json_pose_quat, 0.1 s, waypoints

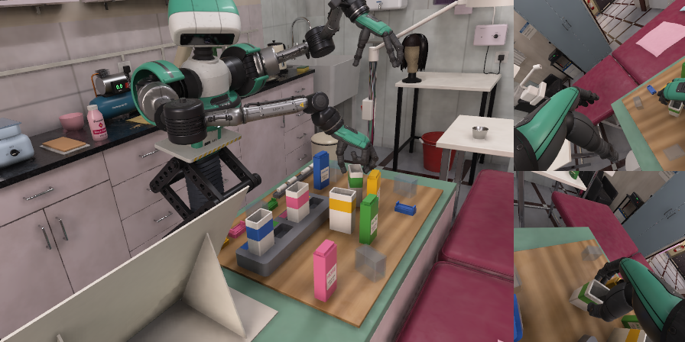R 608 -17 110, 1 0 -100, 85 52 1, 43, tips 15 18 125, 24 76 126, 7 76 125, -10 40 66, -21 39 60. L 584 168 365, 1 -1 -100, -100 0 -1, 96, tips 15 12 123, 21 -106 124, 4 -106 125, -13 -107 122, -28 -104 102. Base. Camera 997 -918 546, -58 71 -40, 79 60 -9
{"right": {"position": [0.608, -0.017, 0.110], "rotation": [0.005, 0.489, 0.872, 0.003], "gripper": 0.043, "thumb": [0.015, 0.018, 0.125], "index": [0.024, 0.076, 0.126], "middle": [0.007, 0.076, 0.125], "ring": [-0.010, 0.040, 0.066], "little": [-0.021, 0.039, 0.060]}, "left": {"position": [0.584, 0.168, 0.365], "rotation": [0.000, 0.707, -0.707, 0.004], "gripper": 0.096, "thumb": [0.015, 0.012, 0.123], "index": [0.021, -0.106, 0.124], "middle": [0.004, -0.106, 0.125], "ring": [-0.013, -0.107, 0.122], "little": [-0.028, -0.104, 0.102]}, "base": [0.000, 0.000, 0.000]}

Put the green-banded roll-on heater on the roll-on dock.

{"right": {"position": [0.608, -0.016, 0.110], "gripper": 0.032, "thumb": [0.015, 0.024, 0.123], "index": [0.023, 0.073, 0.125], "middle": [0.007, 0.074, 0.124], "little": [-0.021, 0.039, 0.059]}, "left": {"rotation": [0.000, 0.707, -0.707, 0.000]}}
